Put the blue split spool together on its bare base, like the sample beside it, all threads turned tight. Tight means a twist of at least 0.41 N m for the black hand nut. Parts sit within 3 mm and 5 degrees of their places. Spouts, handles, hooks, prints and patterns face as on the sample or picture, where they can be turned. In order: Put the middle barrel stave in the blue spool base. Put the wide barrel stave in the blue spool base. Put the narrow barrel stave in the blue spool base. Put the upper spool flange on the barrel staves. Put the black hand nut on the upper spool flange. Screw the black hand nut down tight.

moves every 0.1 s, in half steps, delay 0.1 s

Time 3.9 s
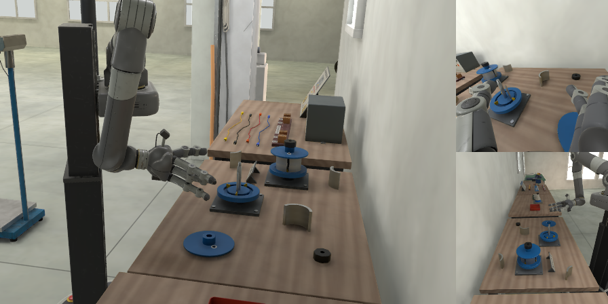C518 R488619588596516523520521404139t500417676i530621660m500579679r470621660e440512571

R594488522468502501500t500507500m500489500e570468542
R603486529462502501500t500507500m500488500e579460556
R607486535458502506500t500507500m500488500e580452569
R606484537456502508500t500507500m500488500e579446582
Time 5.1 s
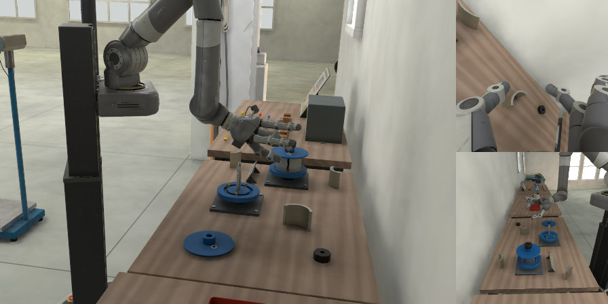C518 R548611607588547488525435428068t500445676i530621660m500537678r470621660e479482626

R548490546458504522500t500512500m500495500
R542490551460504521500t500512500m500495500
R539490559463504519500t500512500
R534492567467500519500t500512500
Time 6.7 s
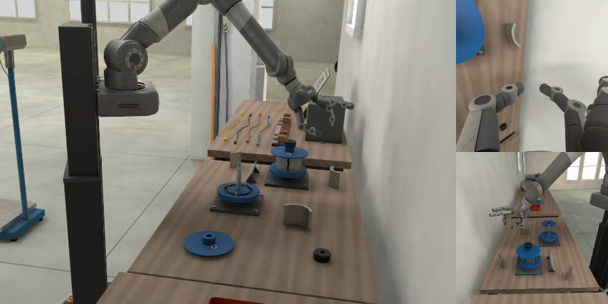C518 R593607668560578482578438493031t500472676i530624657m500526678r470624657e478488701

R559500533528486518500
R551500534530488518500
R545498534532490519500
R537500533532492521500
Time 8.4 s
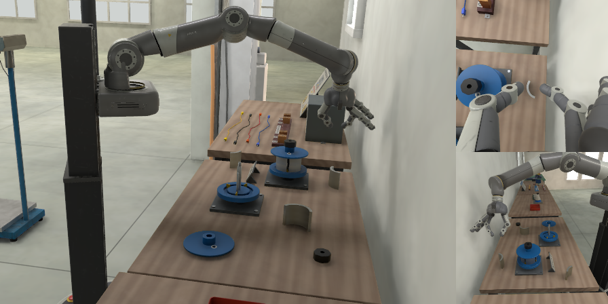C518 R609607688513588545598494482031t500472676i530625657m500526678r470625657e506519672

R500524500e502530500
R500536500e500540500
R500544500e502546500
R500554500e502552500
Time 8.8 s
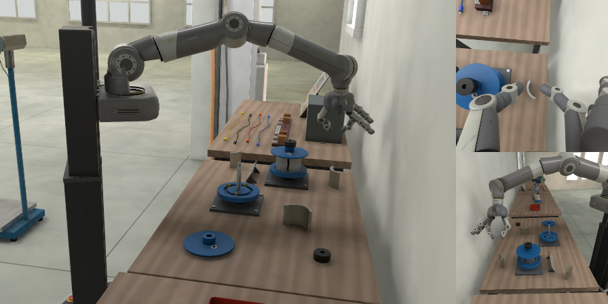C518 R609613688513588545598495482031t500472676i530625657m500526678r470625657e506525672

R500556500e502552500
R500550500e502548500
R500544498e502546500
R498540498e500544500
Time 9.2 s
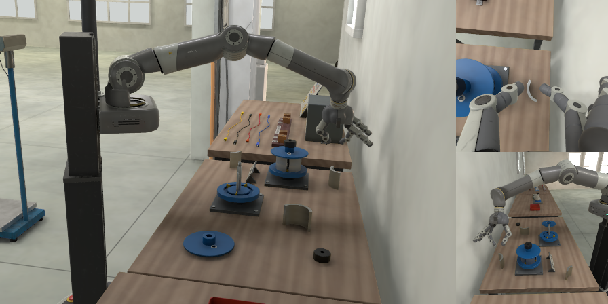C518 R609625688513588545598495482031t500472676i530625657m500526678r470625657e507536672

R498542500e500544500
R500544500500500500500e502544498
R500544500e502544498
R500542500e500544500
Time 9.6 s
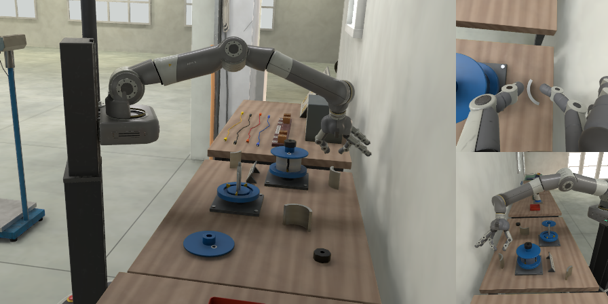C518 R609635688513588545598495482031t500472676i530625657m500526678r470625657e507546672

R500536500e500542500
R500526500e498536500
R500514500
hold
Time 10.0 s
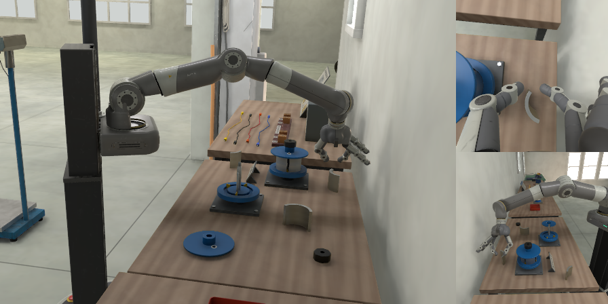C518 R609643687513588545598495482031t500472676i530625657m500526678r470625657e506555672

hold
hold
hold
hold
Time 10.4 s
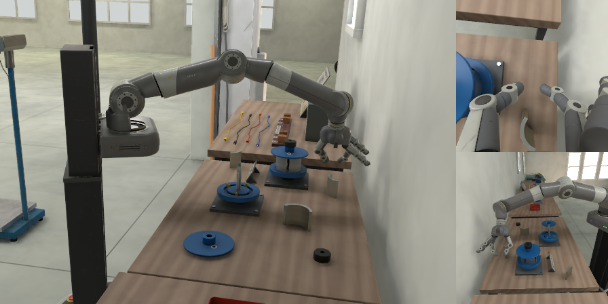C518 R609643688513588545598495482031t500472676i530625657m500526678r470625657e506555672

R498496496496500498500
R495492490492502495500
R490488481483506487500
R485488465477508484500
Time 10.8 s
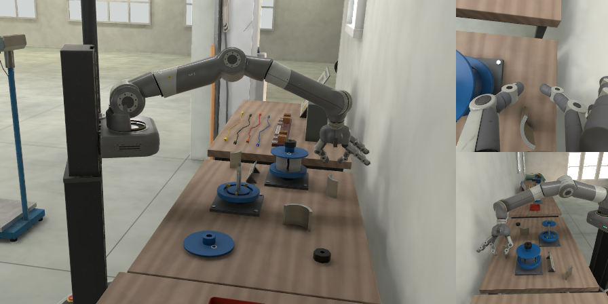C518 R609643686515589542598492482031t500472676i530625657m500526678r470625657e505552674

R475492438481506488500
R468502412494504497500
R475510420511500509500
R485514445523496516500
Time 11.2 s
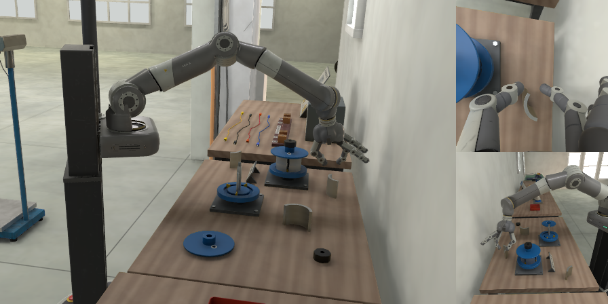C518 R604641673524592531596482479031t500472676i530625657m500526678r470625657e499540676

R493516466521496514500
R496512480515498511500
hold
hold
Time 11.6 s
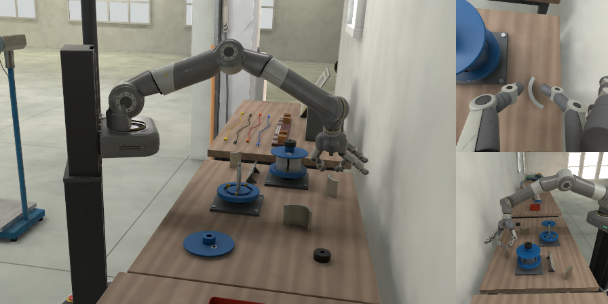C518 R601644665514589544598494479031t500472676i530625657m500526678r470625657e504546664

hold
R498500500
hold
R500502500
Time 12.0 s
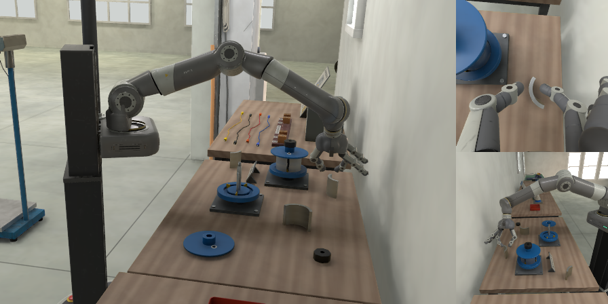C518 R601644665514588545598495479031t500472676i530625657m500526678r470625657e504547663

R500508500
R500516500
R500524500
R500532500
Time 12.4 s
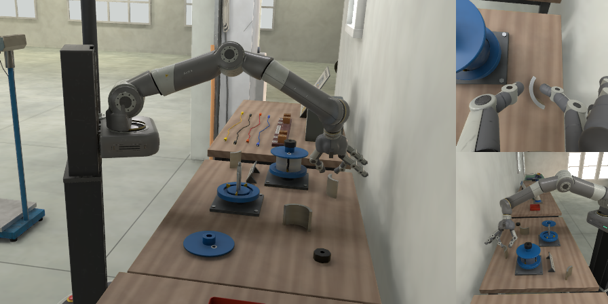C518 R601646664514588545598495479031t500472676i530625657m500526678r470625657e505548663

R500534500e508520501
R500530498t500504500m500496500e506518503
R500520500t500505500m500495500e504512504
R500510500t500505500m500495500
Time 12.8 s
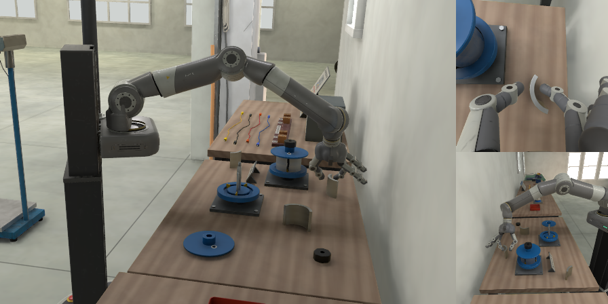C518 R601653664514588545598495480030t500472676i530625657m500525678r470625657e506552663

R500506500t500502499m500497499
Rt500508498i500496504m500488496r500496504
R500500500502500500500t500503499i500499501m500495498r500499501
Rt500508498i500494505m500489497r500494505
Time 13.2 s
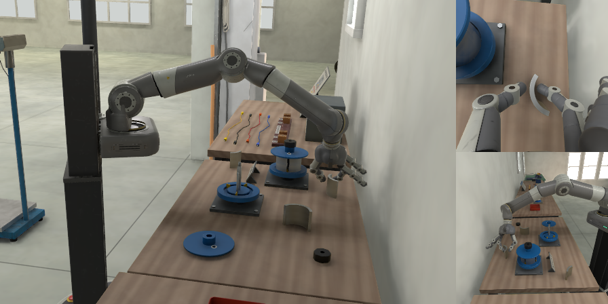C518 R601655664514588545598495479017t500478675i530624657m500518677r470624657e507553663

Rt500502501i500502498m500501502r500502498
Rm500501503
Rt500500501i500503498m500500501r500503498
Rt500509497i500495504m500485494r500495504
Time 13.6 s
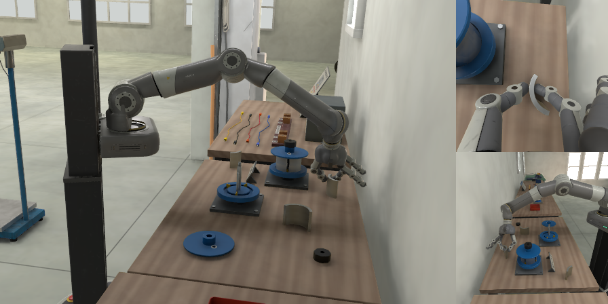C518 R601654664514588546598495479009t500482675i530623658m500514677r470623658e507553663

Rt500517493i500493506m500475488r500493506
Rt500501500i500501498m500499500r500501498
Rt500507497i500505496m500490496r500505496
Rt500514494i500502499m500480490r500502499
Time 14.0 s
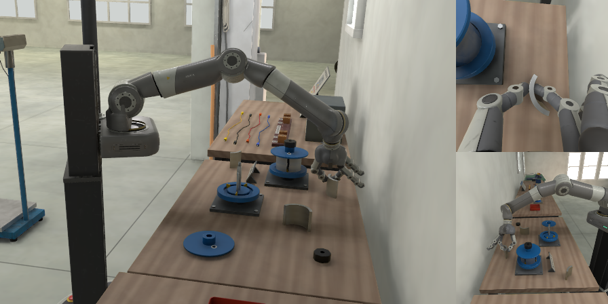C518 R601655664514588546598495479004t500484675i530616664m500511676r470616664e507553663

Rt500517492i500496503m500475487r500496503
Ri500492506r500492506
Ri500492506r500492506
Rt500516493i500492505r500492505
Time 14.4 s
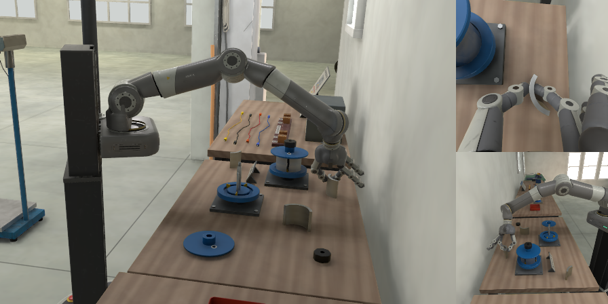C518 R601655664514588546598495479003t500485675i530615665m500510676r470615665e507553663

Ri500494504r500494504
Ri500495503r500495503
R498498500i500495503r500495503
R498490500
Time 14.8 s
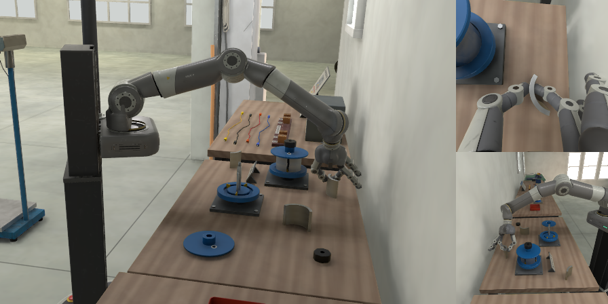C518 R601655664514588546598495479003t500485675i530607671m500511676r470607671e507553663

R498478500
R492454497i500497501r500497501
R479428492
R461410485500498498500i500497501r500497501
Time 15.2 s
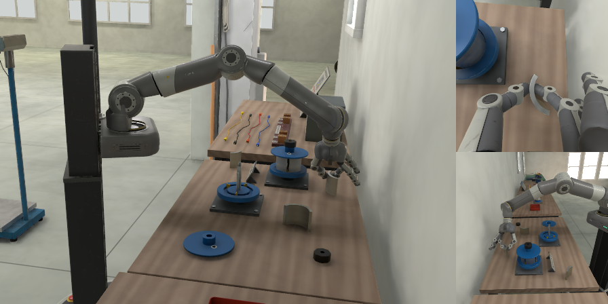C518 R600650664514588546598495479003t500485675i530602673m500511676r470602673e505549663

R442404481500496498500i500496502r500496502
R428410476500496498500i500495502r500495502
R417418473500496498500e440412503
R409430470500494500500e436420501
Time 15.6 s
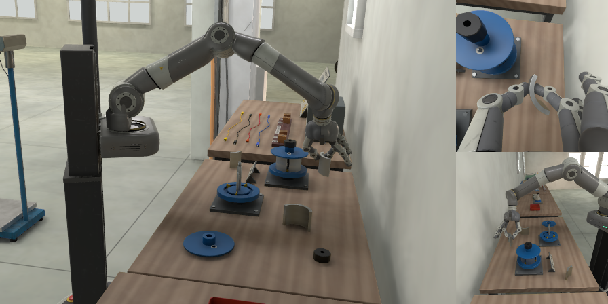C518 R589630660516588546598493481003t500485675i530597675m500511676r470597675e495529664

R405438468500494500500e433424492
R401446466502494500500e429428486
R397452465502494500500e426434484
R392460463500494500500e424440482
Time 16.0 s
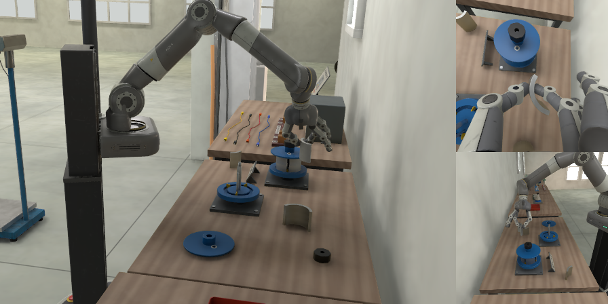C518 R568616653516587547598490484003t500485675i530595676m500511676r470595676e479511663

R392468463500494498500e424446482
R390474461502494498500e424454480
R388482459502494500500
R388490459500494500500
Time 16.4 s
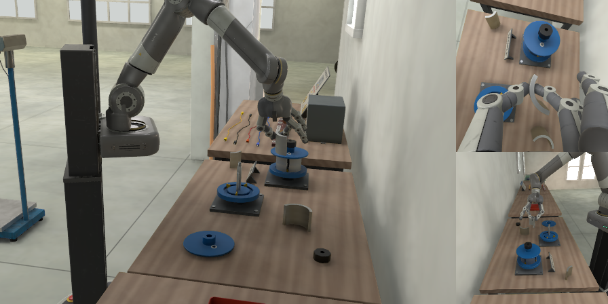C518 R544608645517586548598487488003t500485675i530595676m500511676r470595676e461498659

R388498461500494498500
R388510461502494498500
R390522461502494500500
R398542462500494500500
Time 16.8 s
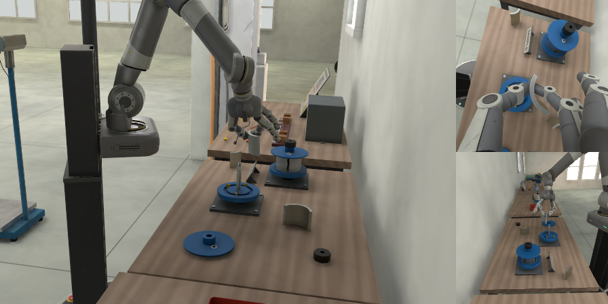C518 R519608637518585549598485491003t500485675i530595676m500511676r470595676e445492654

R409560468500494498500
R436582477500494500500
R465594487500496500500
R494584497
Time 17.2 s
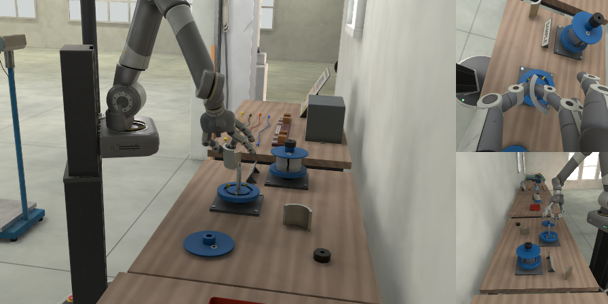C518 R500621631517584551598483495003t500485675i530595676m500511676r470595676e445492650

R508560503e566530494
R510538505e544522500
R508524503
R504510500
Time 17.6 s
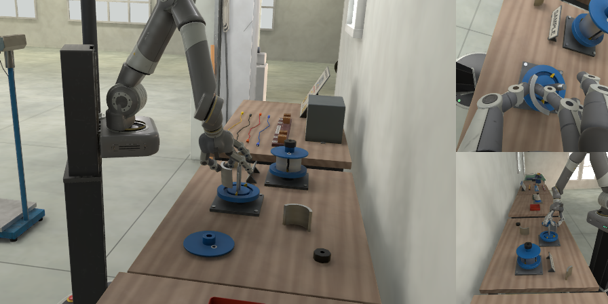C518 R500636631517584551598483496003t500485675i530595676m500511676r470595676e459498647

hold
hold
hold
R502500500
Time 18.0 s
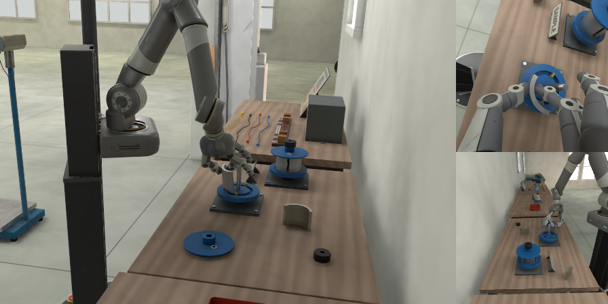C518 R501637631517585551598483496003t500485675i530595676m500511676r470595676e461499647

R506502501500500498500
R506504503500500496500
R504506502
R502506500
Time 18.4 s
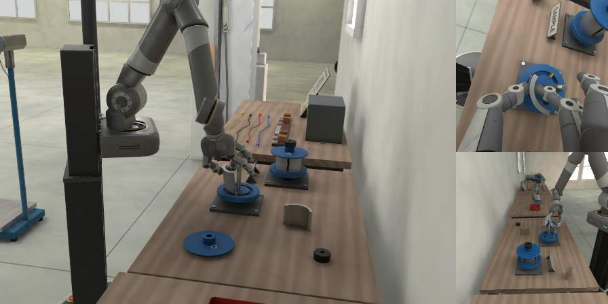C518 R502638631518584551598481496003t500485675i530595676m500511676r470595676e461499647

R502508500
R500510500
R500510500
R500510500
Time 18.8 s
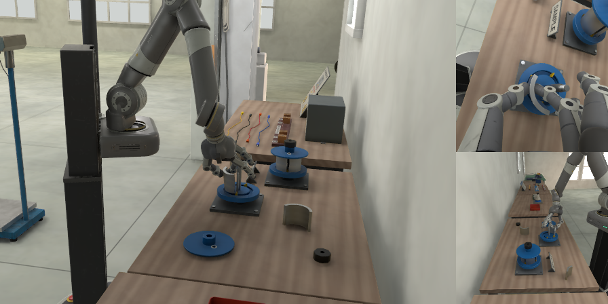C518 R502640631518584551598481496002t500485675i530595676m500511676r470595676e463500646

R500510500
R500510500
R500508500
R500504500
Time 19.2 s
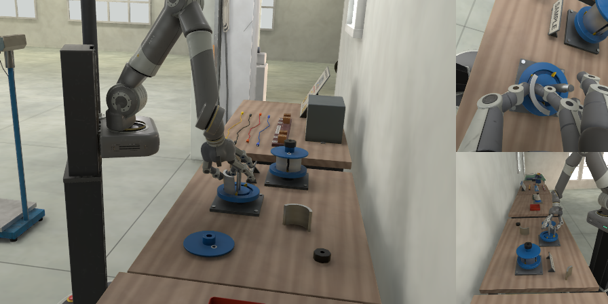C518 R502642631518584551598481496002t500485675i530595676m500511676r470595676e465502646

hold
hold
Rt500508497m500487495
R498500500t500499500m500499500
R498498500t500498500m500501500
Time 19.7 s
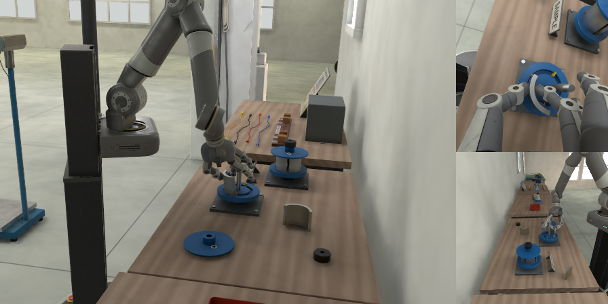C518 R502643631518584551598481496003t500485675i530595676m500511677r470595676e466502646

R498496500t500497500m500502500
R498494500m500502500
R500488500
R500484500t500500499
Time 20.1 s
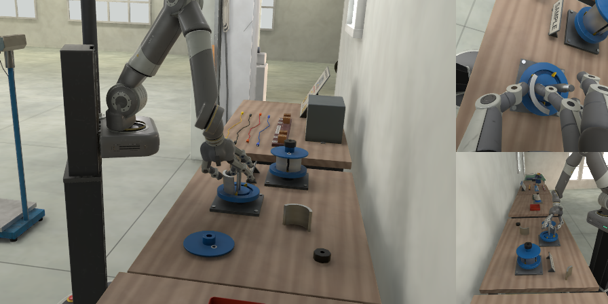C518 R502642631518584551598481496009t500482675i530595676m500514677r470595676e465501646

R500482500t500501500m500500499
R500480500
R500478500
R498476500
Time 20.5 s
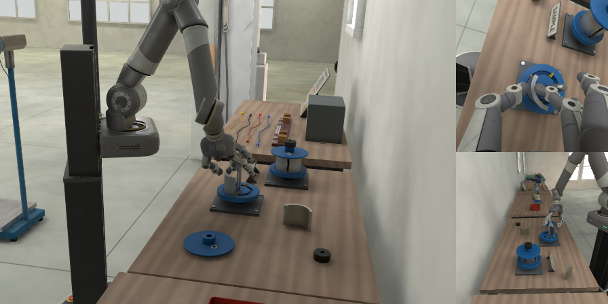C518 R502637631518584550598481496009t500482675i530595676m500514676r470595676e461499647

R500470500t500495501i500513493m500506501r500513493
R502458498t500491501i500517491m500511502r500517491
R508450495496504500500t500491501i500517490r500517490
R521456490486520503500i500515489m500507501r500515489
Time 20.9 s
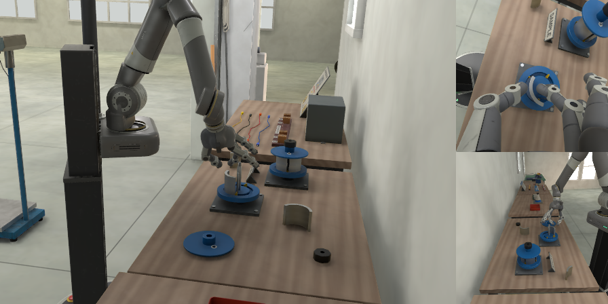C518 R502629631519585550598481495021t500477676i530608669m500521678r470608669e454496648

R535466485476538506500t500496500i500513490r500513490
R542478480474548504500
R546486478474552502500i500506496r500506496
R550494476478554500500
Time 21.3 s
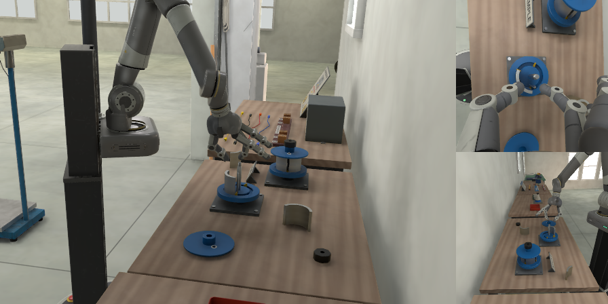C518 R510623626527592528594482470030t500472676i530623658m500526678r470623658e440490654

R550498476480554498500
R550502476484554495500
R552506474485556491500i500502498r500502498
R554510471489556489500i500502498r500502498e537510537
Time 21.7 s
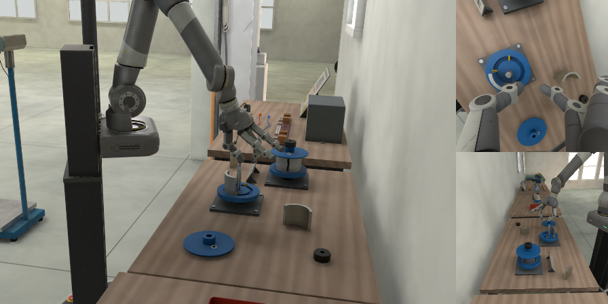C518 R521622620535594503573474437031t500472676i530623659m500526678r470623659e437489657

R556512471493556489500e552516544
R558514471497556488500e560522543
R558516469501556486500i500503497r500503497e564528541
R558520469505554484500e567532536
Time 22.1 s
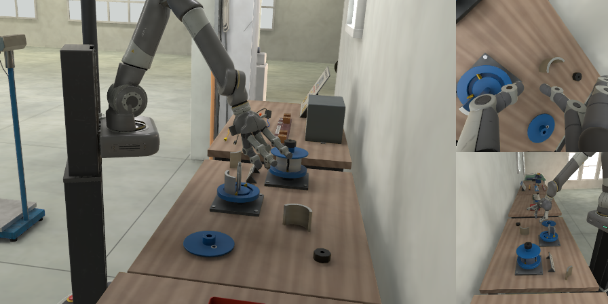C518 R534625613540590483538467414031t500472676i530622659m500526678r470623659e447493666

R558522469507554483500
R559526467511554483500
R559528467515552483500
R557532465519550484500
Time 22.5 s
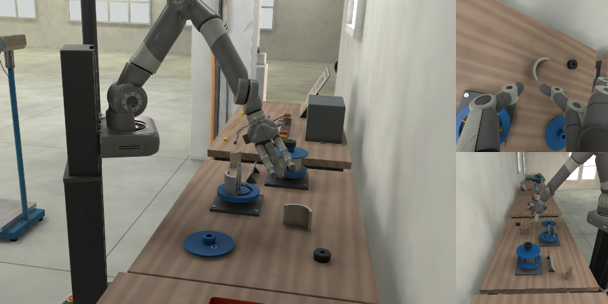C518 R547630606541587473496472404031t500472676i530622659m500526678r470623659e463501674

R557536467521550486500
R554538469521546488500
R546538476519536490500
R531534481513524493500
